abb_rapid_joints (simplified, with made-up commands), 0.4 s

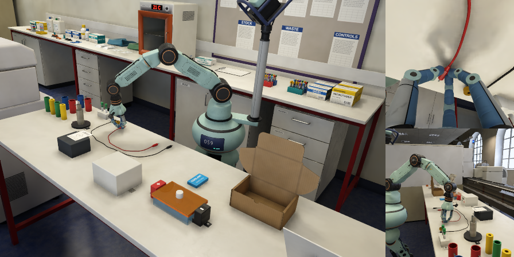R joints 61 48 78 -4 57 54, 235 -525 927, -17 2 -98, -40 -92 5, 5, tips 0 -21 145, 4 1 146, -6 1 147. Torso joints 306. Base. Camera 1723 380 1697, -87 -27 -41, -32 95 5
MoveAbsJ [61.4,48.1,78.2,-3.9,57.2,54.5], v10, fine, tool0;
g_MoveTo 4.9;
Set_thumb [0.0,-20.8,145.3];
Set_index [4.3,1.4,146.1];
Set_middle [-5.9,1.4,147.2];
Set_torso [306.1];
Set_base [0.0,0.0,0.0];

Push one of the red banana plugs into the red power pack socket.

MoveAbsJ [61.6,46.0,78.0,-3.9,59.5,54.2], v80, fine, tool0;
g_MoveTo 11.4;
Set_thumb [0.0,-9.7,140.3];
Set_index [-12.7,-7.6,134.1];
Set_middle [14.1,-7.6,133.2];
Set_base [0.1,0.2,0.0];
